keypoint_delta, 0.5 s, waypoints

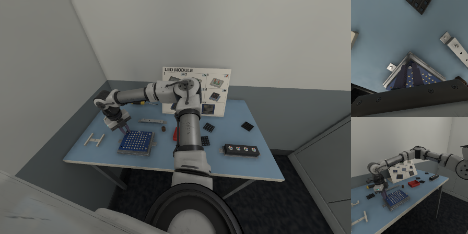R -279 536 400, 12 99 0, 68 -8 73, 15. Base. Camera 578, 0 72 69, 100 0 0

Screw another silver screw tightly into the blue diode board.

R515501499503500494443505511 B500500500
